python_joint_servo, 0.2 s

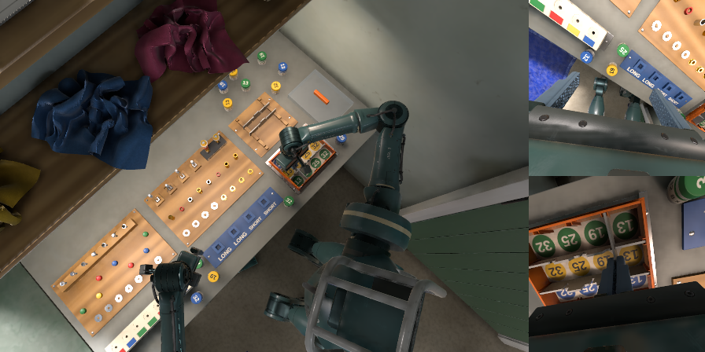R joints 57 84 -68 119 -89 88 -123, 318 -366 41, -16 7 -98, 39 92 0, 2. L joints 108 26 -91 89 106 -97 64, 472 90 231, 0 0 -100, 0 -100 0, 110. Torso joints 275. Base. Camera 292 -33 1239, 9 -21 -97, -93 -38 0
right.servo_j([0.995, 1.464, -1.184, 2.080, -1.562, 1.528, -2.142])
right.gripper.move(0.002)
left.servo_j([1.881, 0.458, -1.590, 1.556, 1.849, -1.692, 1.112])
left.gripper.move(0.110)
torso.move(0.275)
base.move(0.000, 0.000, 0.000)

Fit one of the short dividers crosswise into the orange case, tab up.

right.servo_j([0.992, 1.463, -1.186, 2.078, -1.565, 1.523, -2.143])
right.gripper.move(0.000)
